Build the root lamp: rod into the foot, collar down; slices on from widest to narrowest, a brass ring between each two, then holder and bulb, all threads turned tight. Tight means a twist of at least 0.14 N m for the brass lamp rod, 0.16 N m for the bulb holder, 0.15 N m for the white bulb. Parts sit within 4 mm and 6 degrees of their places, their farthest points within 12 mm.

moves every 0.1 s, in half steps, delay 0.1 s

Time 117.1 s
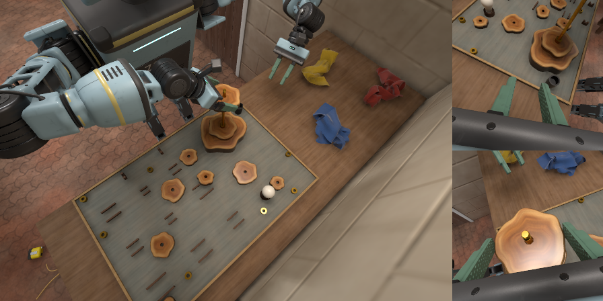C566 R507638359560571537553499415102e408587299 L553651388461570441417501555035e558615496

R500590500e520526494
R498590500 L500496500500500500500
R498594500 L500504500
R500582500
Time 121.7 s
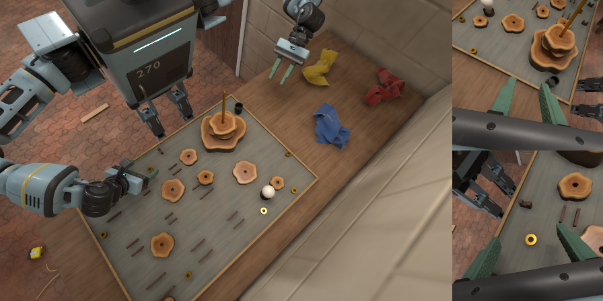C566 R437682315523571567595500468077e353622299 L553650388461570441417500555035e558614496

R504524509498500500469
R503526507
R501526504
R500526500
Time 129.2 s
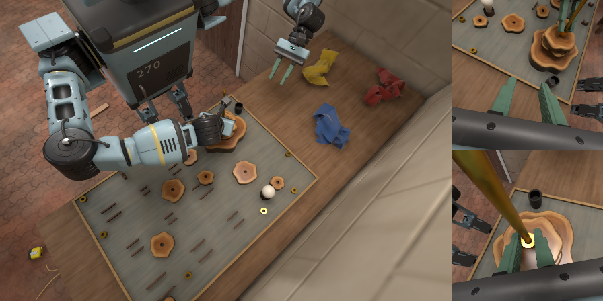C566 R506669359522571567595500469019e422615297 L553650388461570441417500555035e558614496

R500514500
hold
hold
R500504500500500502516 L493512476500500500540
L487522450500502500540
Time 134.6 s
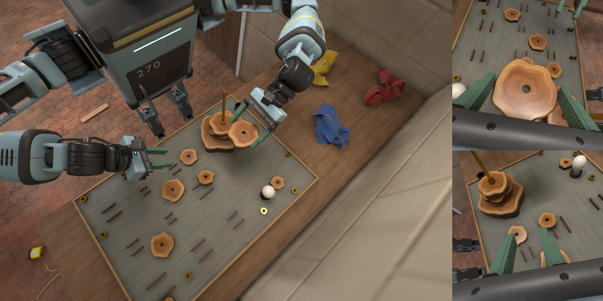C566 R465650311563571531545499411035e353605300 L520639329444571458441501581094e561597429

L472412551
L464442566
L457462578
L459486579
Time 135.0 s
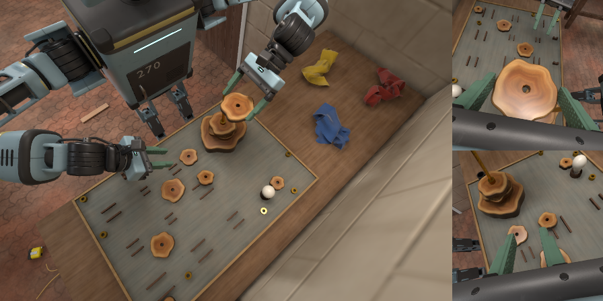C566 R465650311563571531545499411035e353605300 L513622341444570457440501580094e561588440

L466498568e502492554
R500500500 L477512544
L487520520
L497520505
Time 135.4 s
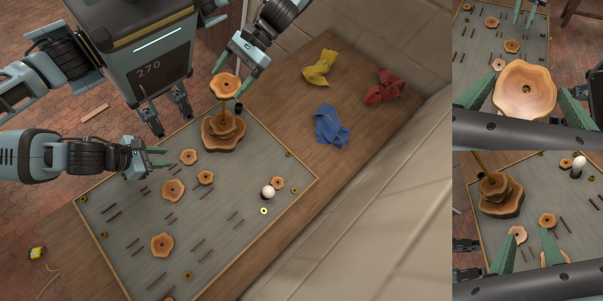C566 R465650312563571531545499411035e353605300 L506621356443570456440501580094e562586452

L500506500
hold
hold
L498500501
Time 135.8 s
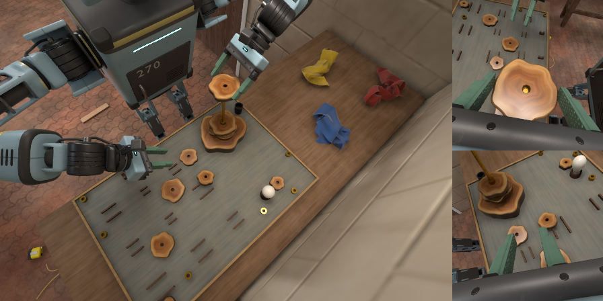C566 R465650311563571531545499411035e353605300 L505623357443570457440501580094e562587452

L498502500
L498508500
L498512500
L500510500
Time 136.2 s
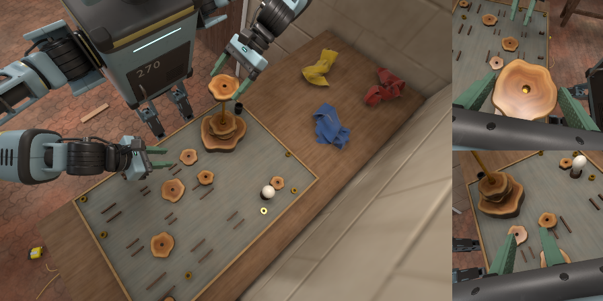C566 R465650311563571531545499411035e353605300 L505624357443570457440501580094e562587452

hold
L500502500
hold
hold
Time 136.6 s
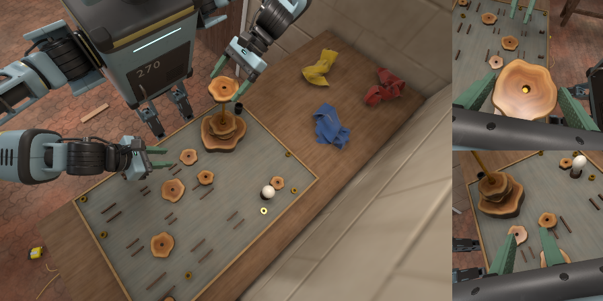C566 R465650311563571531545499411035e353605300 L505625357443570457440501580094e562588452

hold
L500500500
L500504500
L500512500
L500516500
L500510500
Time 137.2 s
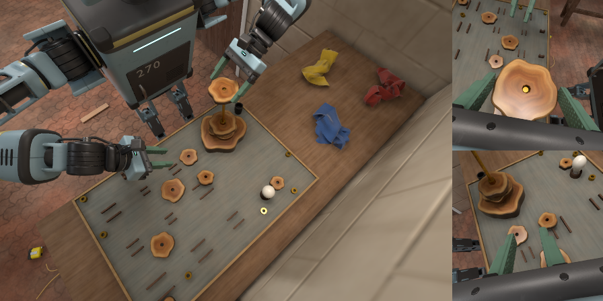C566 R465650311563571531545499411035e353605300 L505627357443570457440501580094e563588452

hold
hold
hold
L500502500502500499500
L500496500
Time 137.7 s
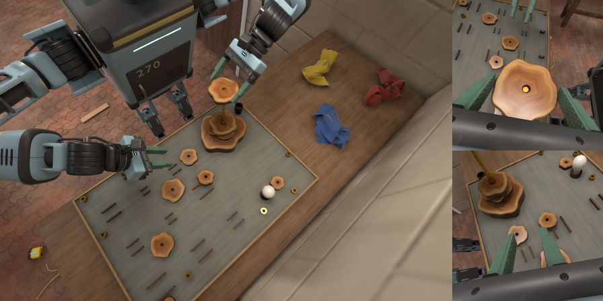C566 R465650311563571531545499411035e353605300 L505627357443570456440501580094e563589452

L500492500
L500492500
L500498500
L500506500
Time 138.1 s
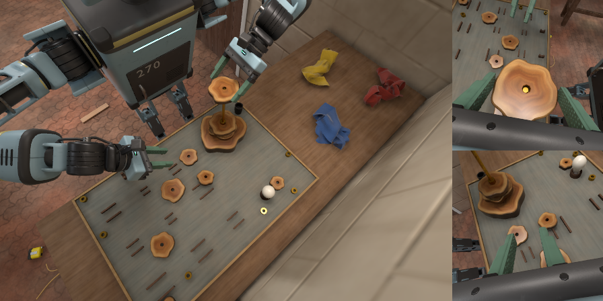C566 R465650311563571531545499411035e353605300 L505626357444571457440501580094e563588452

L500510500
L502508500
hold
L500502500
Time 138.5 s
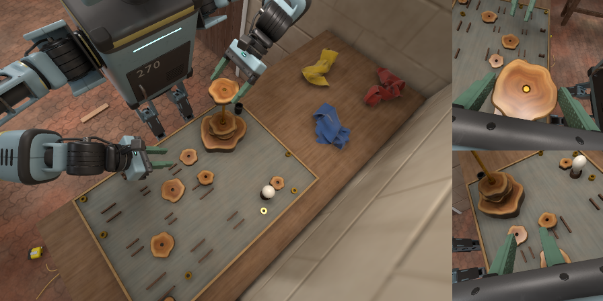C566 R465650311563571531545499411035e353605300 L505627357444570457440501580094e563589452

hold
hold
L500502500
L500504500
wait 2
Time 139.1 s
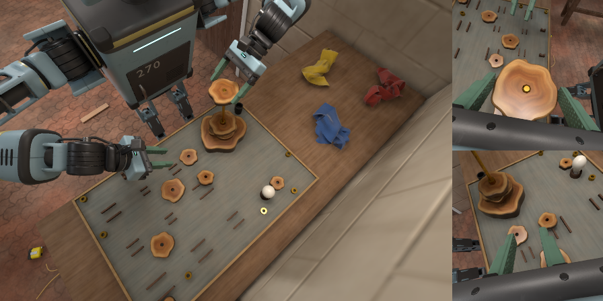C566 R465650311563571531545499411035e353605300 L505628356444570457440501580094e563589452

hold
L500518500
L500538500
L500556500e507518496
L500568500e506518493
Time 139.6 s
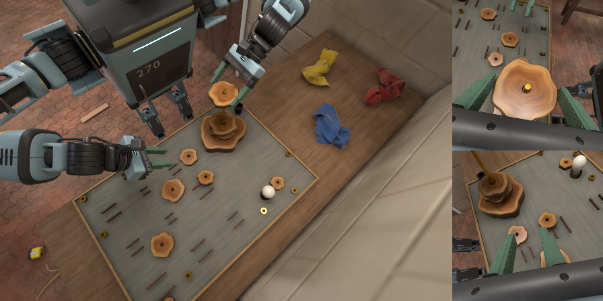C566 R465650311563571531545499411035e353605300 L505632357443571457440501580094e564591452

L500578500e507524489
L500582500e509532488
L500584500e508530485
L500584500
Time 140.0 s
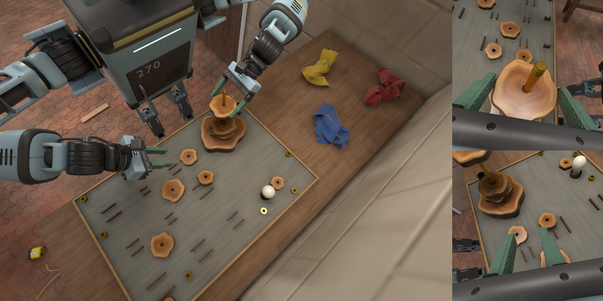C566 R465650311563571531545499411035e353605300 L505649356443570457440501580094e565596450

L500568500
L500558500
L500540500
L500526500
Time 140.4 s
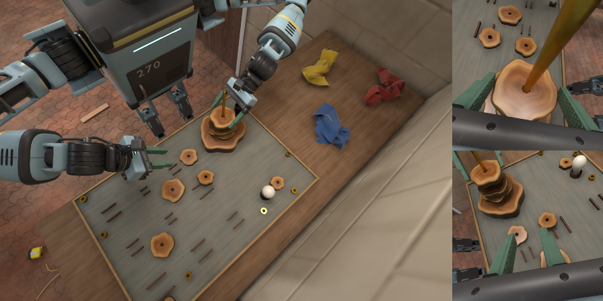C566 R465650311563571531545499411035e353605300 L505665357443570457440501580094e567603446

L500512500
hold
hold
hold
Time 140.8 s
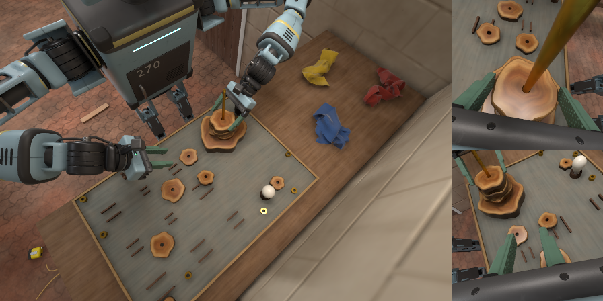C566 R465650311563571531545499411035e353605300 L505668357443570457440501580094e567604446

L500502500500500500514
hold
hold
hold
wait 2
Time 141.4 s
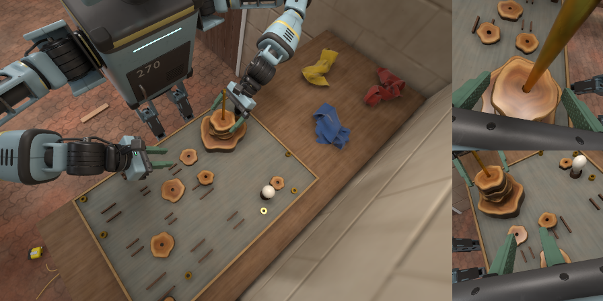C566 R465650311563571531545499411035e353605300 L505668357443570457440501580108e567604446

L509490506
L523472516
L545460519500498500500
L570462510500494500500
